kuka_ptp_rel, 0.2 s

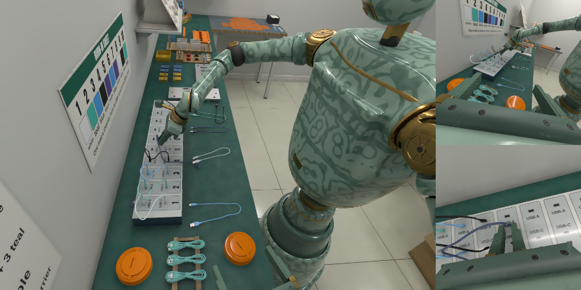R joints 75 39 -95 88 61 -66 87, 596 -226 97, 53 -3 -85, -5 -100 0, 14. L joints 3 52 4 94 157 -92 123, 409 312 227, 22 -95 -21, -97 -23 -1, 110. Torso joints 383. Base. Camera 532 495 717, -17 -73 -66, -99 15 9

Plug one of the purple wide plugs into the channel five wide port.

R: PTP_REL {A1 -0.27, A2 -3.06, A3 0.49, A4 -6.50, A5 1.32, A6 2.53, A7 -4.45}
R: GRIP(0.0)
